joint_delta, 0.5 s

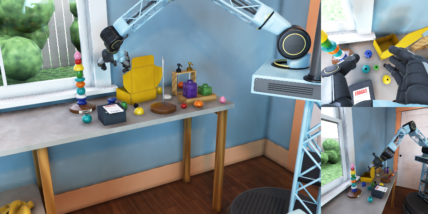R joints -11 54 20 77 104 -68 25, 920 139 261, 43 -63 -65, -78 -62 9, 84, tips 0 -55 176, 30 47 179, 0 53 178, -30 47 179. Torso joints 567. Camera -100 1554 666, 44 -83 -35, -89 -46 -1

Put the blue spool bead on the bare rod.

R501667511245570461344501t500500500i500500500m500500500r500500500
